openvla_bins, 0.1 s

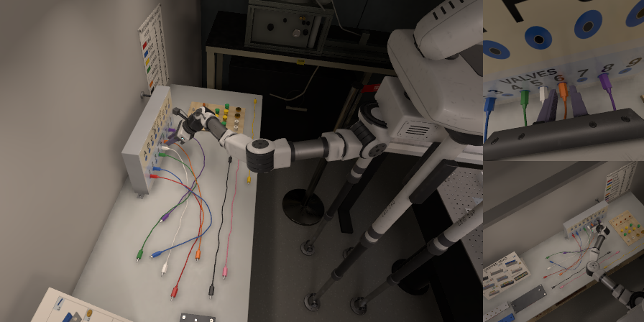R -317 -92 1250, -76 39 51, 8 -73 68, 25. Base. Camera 1760, 9 -67 -74

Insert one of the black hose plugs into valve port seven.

137 125 123 127 134 134 66 128 128 128
